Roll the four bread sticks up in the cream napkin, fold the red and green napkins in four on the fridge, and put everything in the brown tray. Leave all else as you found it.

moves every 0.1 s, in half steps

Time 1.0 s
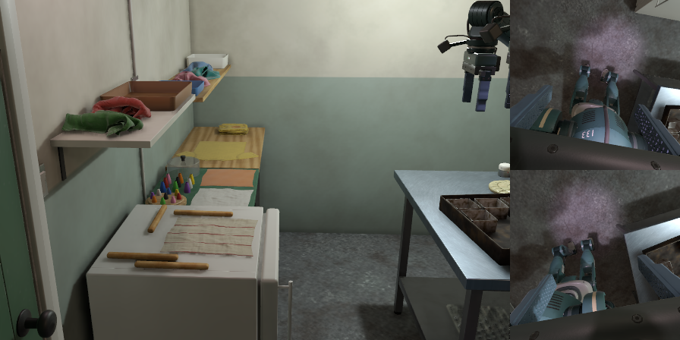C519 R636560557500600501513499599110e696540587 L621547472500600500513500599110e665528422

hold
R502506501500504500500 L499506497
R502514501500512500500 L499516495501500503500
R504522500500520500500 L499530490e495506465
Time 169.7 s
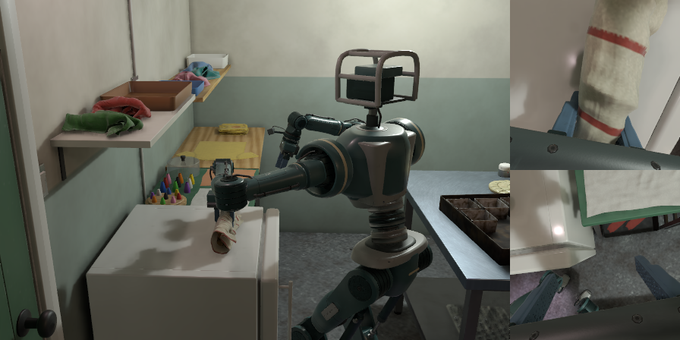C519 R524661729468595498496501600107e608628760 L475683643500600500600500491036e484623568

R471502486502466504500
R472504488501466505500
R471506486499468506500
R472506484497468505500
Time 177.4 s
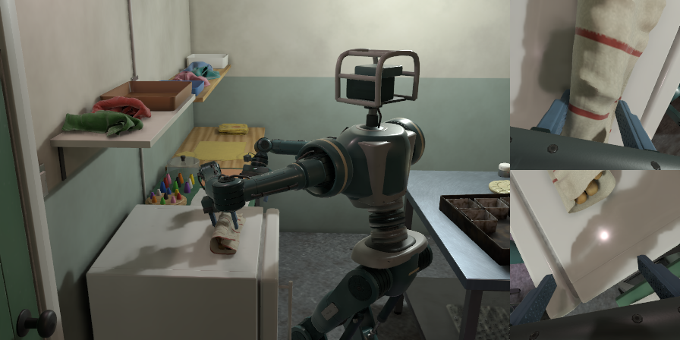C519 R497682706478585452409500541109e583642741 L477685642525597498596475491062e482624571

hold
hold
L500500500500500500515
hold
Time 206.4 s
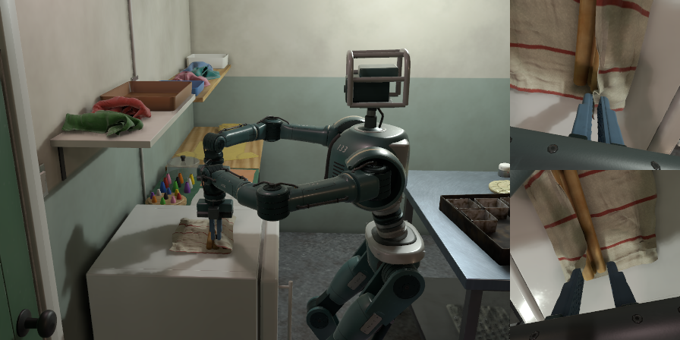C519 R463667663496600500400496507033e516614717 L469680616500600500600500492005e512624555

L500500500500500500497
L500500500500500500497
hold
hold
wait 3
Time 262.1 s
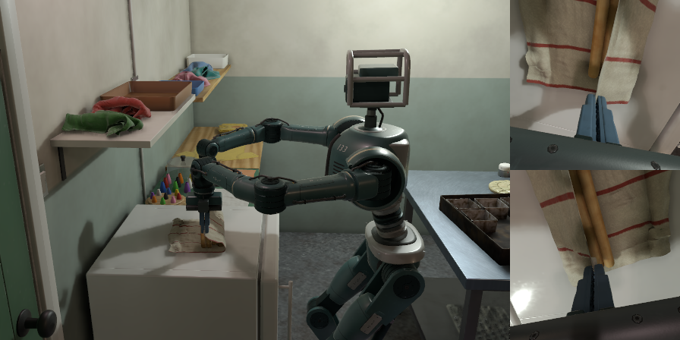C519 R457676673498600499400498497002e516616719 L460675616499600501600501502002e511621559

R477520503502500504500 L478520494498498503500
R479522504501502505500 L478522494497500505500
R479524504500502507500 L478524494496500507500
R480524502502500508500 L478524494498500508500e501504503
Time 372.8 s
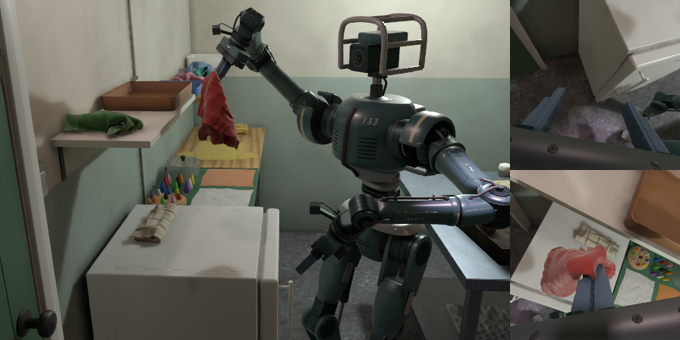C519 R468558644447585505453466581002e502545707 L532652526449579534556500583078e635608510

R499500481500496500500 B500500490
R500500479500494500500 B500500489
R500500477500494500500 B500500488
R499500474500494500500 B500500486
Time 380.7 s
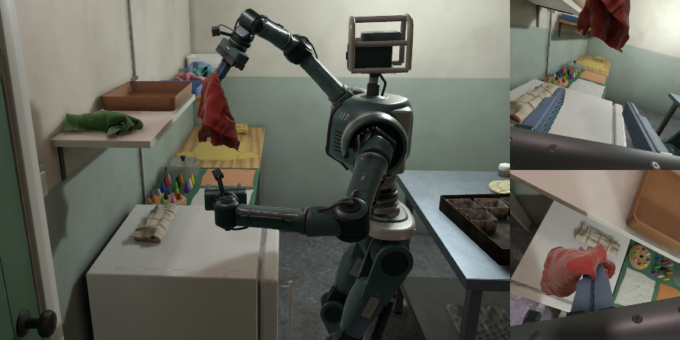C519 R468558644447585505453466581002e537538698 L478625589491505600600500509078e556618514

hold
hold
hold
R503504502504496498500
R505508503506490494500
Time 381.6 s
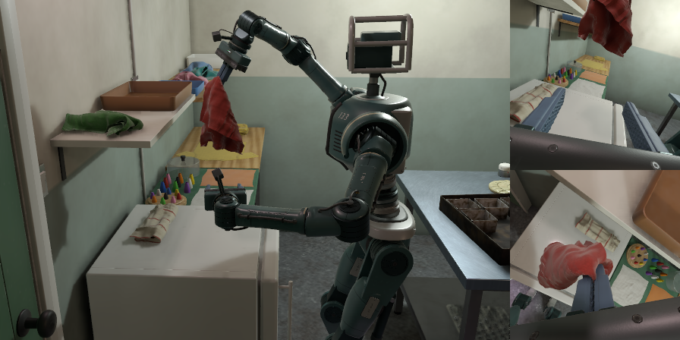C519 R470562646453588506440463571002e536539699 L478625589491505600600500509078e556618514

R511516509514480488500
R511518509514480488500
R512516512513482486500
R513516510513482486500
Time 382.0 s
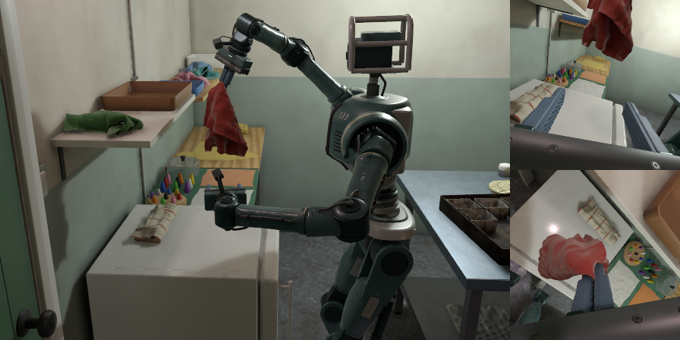C519 R473565648461591509427463558002e535540700 L478625589491505600600500509078e556618514

R511516509514482488500
R511516509514480488500
R510516511513480489500
R512516512512482488500
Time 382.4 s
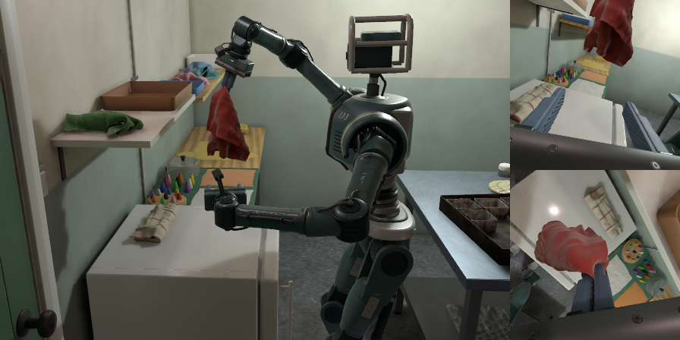C519 R475569650467594513417465543002e533542700 L478625589491505600600500509078e556618514

R512516512513482486500
R511516509514482488500e499500497
R511516509514480488500e501500498
R511514509513482489500
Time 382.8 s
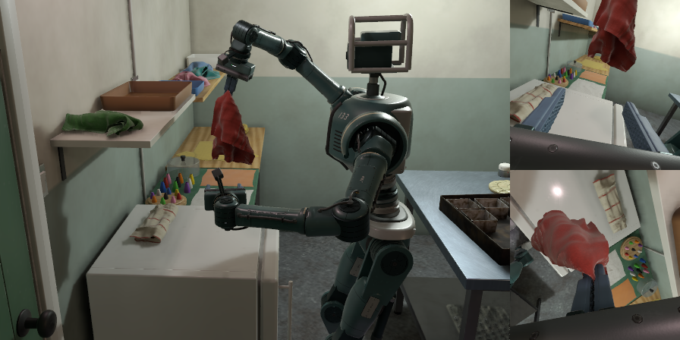C519 R478572652474595519409470527002e533542700 L478625589491505600600500509078e556618514

R509512508511486490500
R506508506507490492500
R502504504
hold
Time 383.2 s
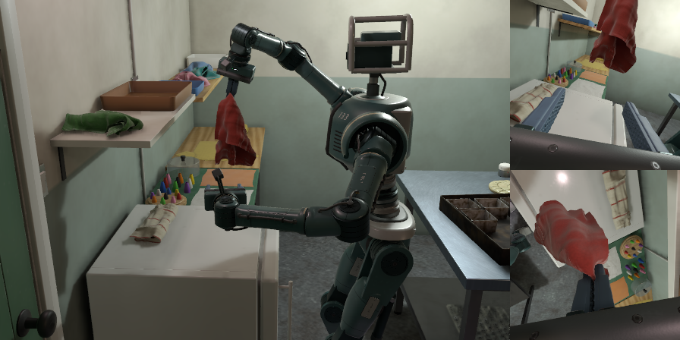C519 R479574653478595522405473519002e532543700 L478625589491505600600500509078e556618514

R500500500500500500500
hold
hold
hold
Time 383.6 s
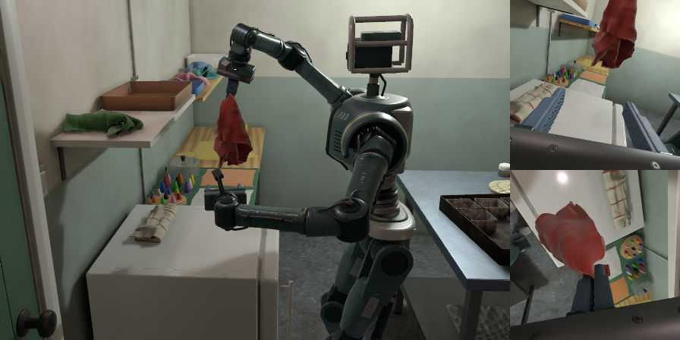C519 R479574653478595522405473519002e532543700 L478625589491505600600500509078e556618514

hold
hold
hold
hold
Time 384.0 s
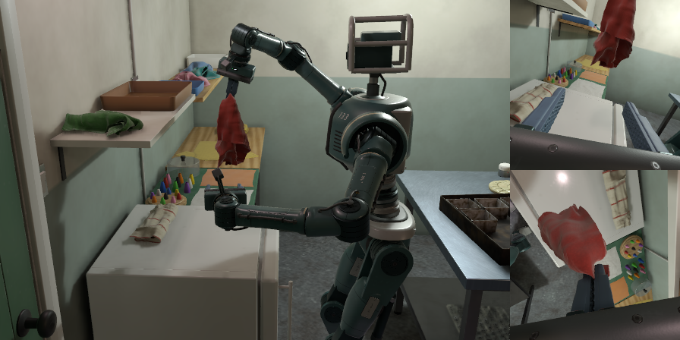C519 R479574653478595522405473519002e532543700 L478625589491505600600500509078e556618514

hold
hold
hold
hold
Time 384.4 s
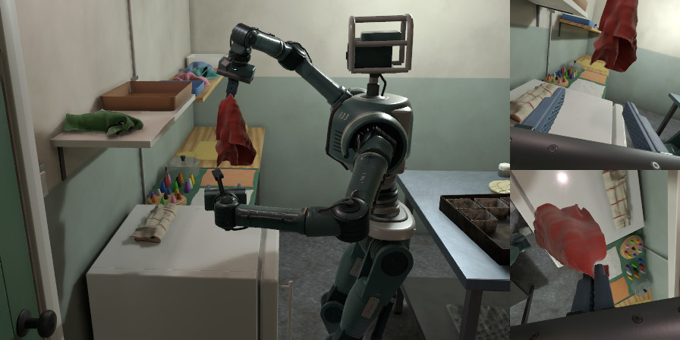C519 R479574653478595522405473519002e532543700 L478625589491505600600500509078e556618514

hold
hold
hold
hold
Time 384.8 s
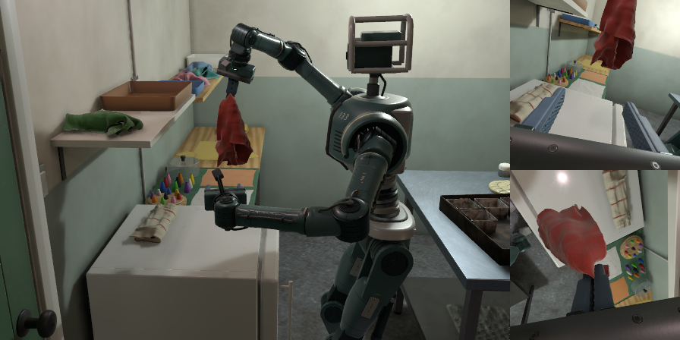C519 R479574653478595522405473519002e532543700 L478625589491505600600500509078e556618514

hold
hold
hold
hold
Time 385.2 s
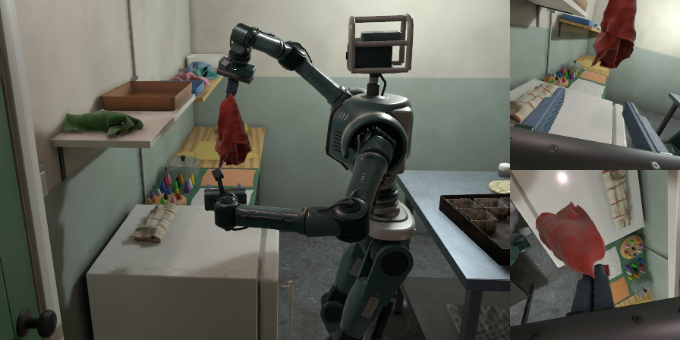C519 R479574653478595522405473519002e532543700 L478625589491505600600500509078e556618514

hold
hold
hold
hold
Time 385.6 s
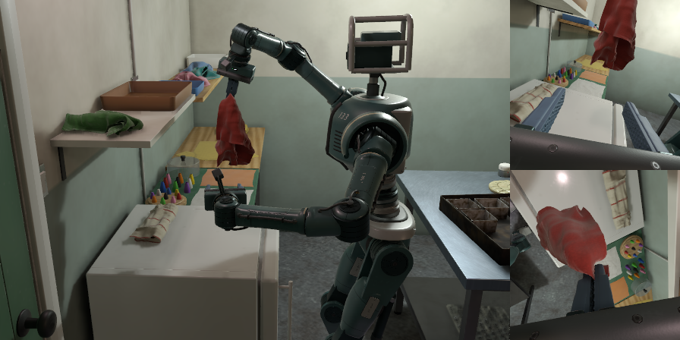C519 R479574653478595522405473519002e532543700 L478625589491505600600500509078e556618514

hold
hold
hold
hold
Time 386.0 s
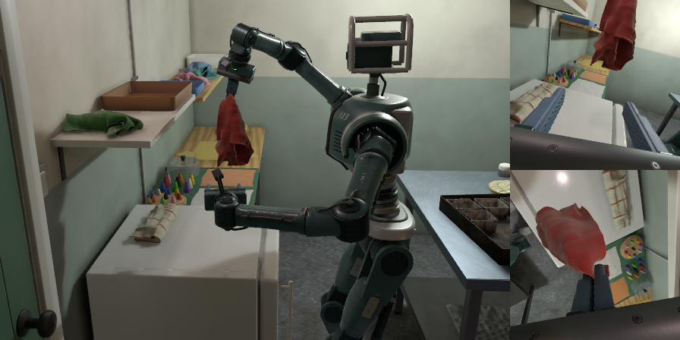C519 R479574653478595522405473519002e532543700 L478625589491505600600500509078e556618514

hold
hold
hold
hold
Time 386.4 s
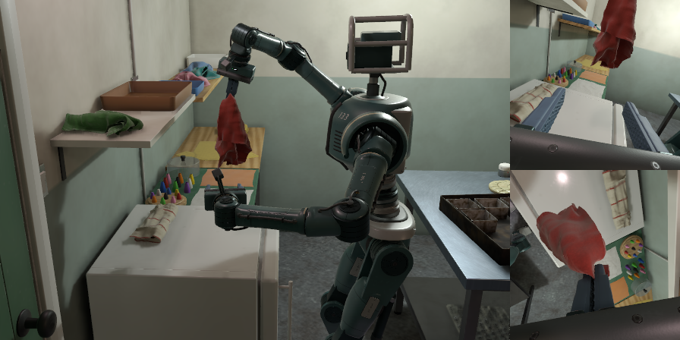C519 R479574653478595522405473519002e532543700 L478625589491505600600500509078e556618514

hold
hold
hold
hold
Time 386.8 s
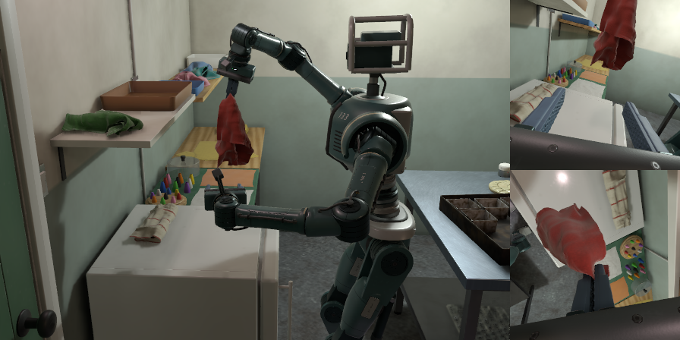C519 R479574653478595522405473519002e532543700 L478625589491505600600500509078e556618514

hold
hold
hold
hold
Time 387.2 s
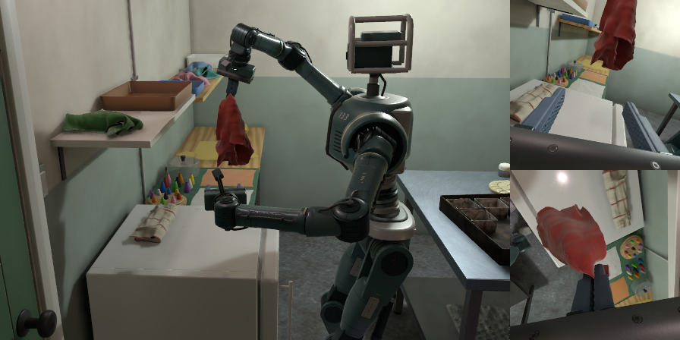C519 R479574653478595522405473519002e532543700 L478625589491505600600500509078e556618514

hold
hold
hold
hold
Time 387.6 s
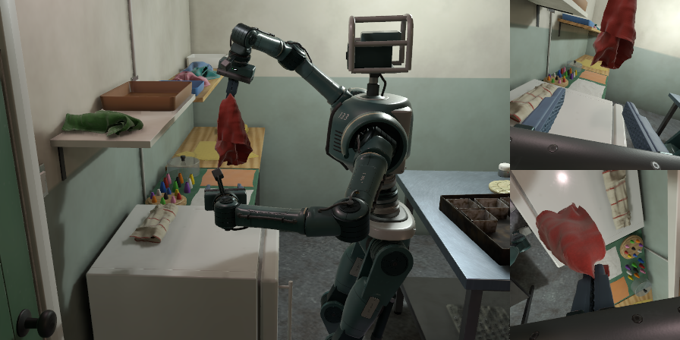C519 R479574653478595522405473519002e532543700 L478625589491505600600500509078e556618514

hold
R500502500501494498500
R498504499503488499500
R497504501504482498500
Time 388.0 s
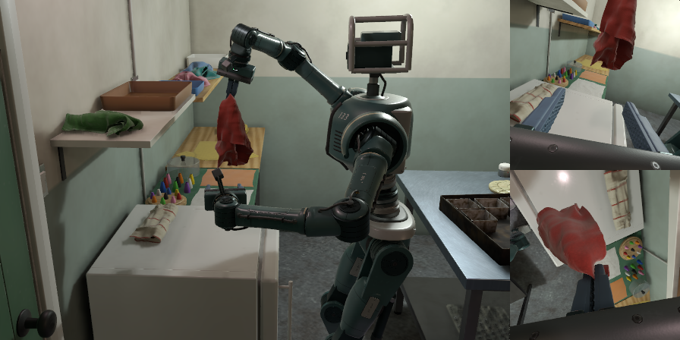C519 R479574653477595522405474514002e532544700 L478625589491505600600500509078e556618514

R497506501503478495500
R496508500503476495500
R496508500505476496500
R496506500505476496500
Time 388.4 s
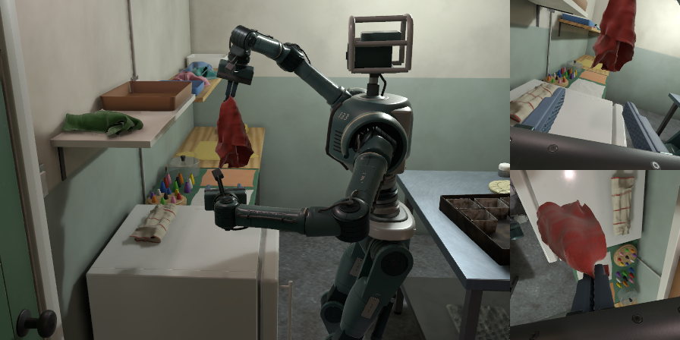C519 R478576653477595520403477498002e531545701 L478625589491505600600500509078e556618514

R497506501504474498500
R497506501504476498500
R496508500503476495500
R496508500503476495500e499502502
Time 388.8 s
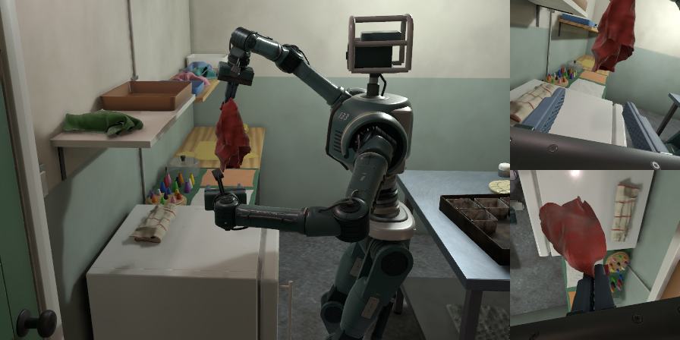C519 R477577653476595518404480479002e530546703 L478625589491505600600500509078e556618514

R496508500505476496500e501500505
R497506501505476496500
R498506499505476496500
R496506500504476498500
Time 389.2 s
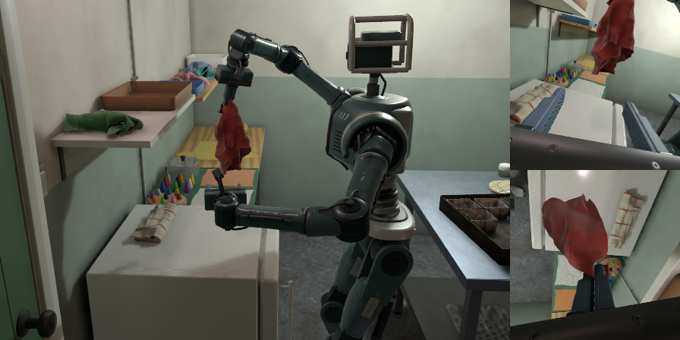C519 R477579653476595517409484461002e530547703 L478625589491505600600500509078e556618514

R496506500502476497500
R497508501503476495500
R497508501505476496500
R496506500505476496500
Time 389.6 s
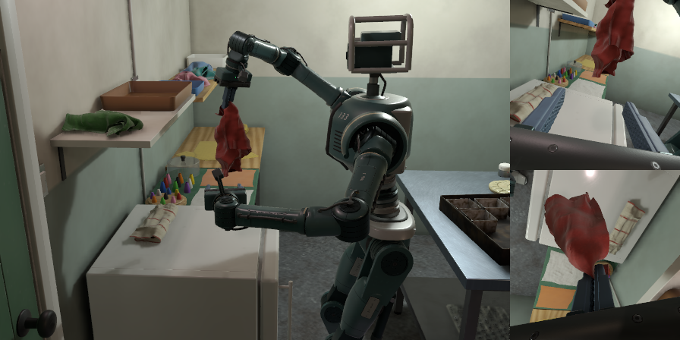C519 R476581653475596515417487445002e528549705 L478625589491505600600500509078e556618514

R496506500505476496500
R497508501505478496500
R497508501503476495500
R498508499503476495500
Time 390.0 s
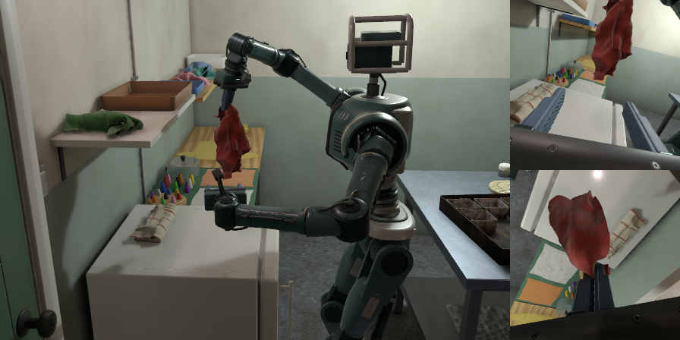C519 R475582653476596514428492431002e527550705 L478625589491505600600500509078e556618514

R497506498504476498500e501500503
R496506500504476498500
R497506501505478496500
R497506501502482497500
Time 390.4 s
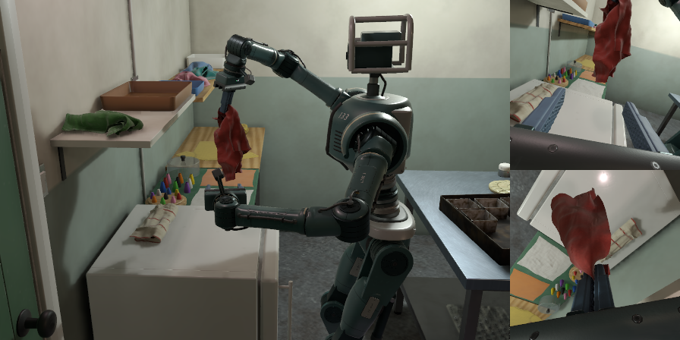C519 R474584653476596512441496420002e527551706 L478625589491505600600500509078e556618514

R498504499501486498500
hold
hold
hold
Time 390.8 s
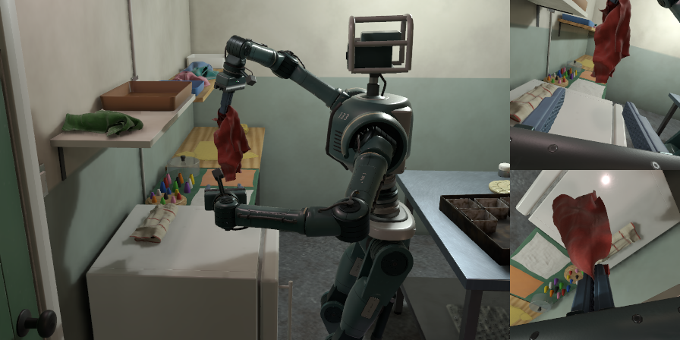C519 R474584653476596511446497416002e527552707 L478625589491505600600500509078e556618514

hold
hold
hold
hold
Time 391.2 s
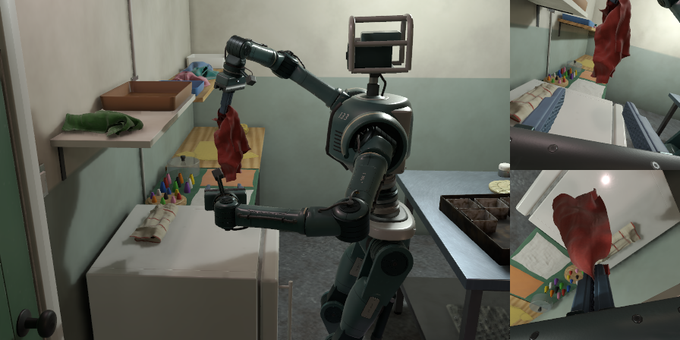C519 R474584653476596511446497416002e527552707 L478625589491505600600500509078e556618514

hold
hold
hold
hold
hold
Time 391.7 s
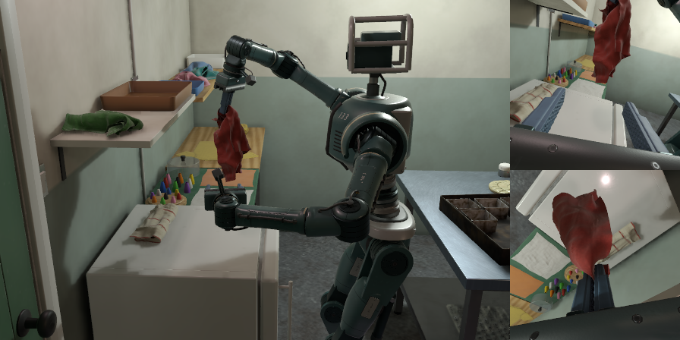C519 R474584653476596511446497416002e527552707 L478625589491505600600500509078e556618514

hold
hold
hold
hold
hold
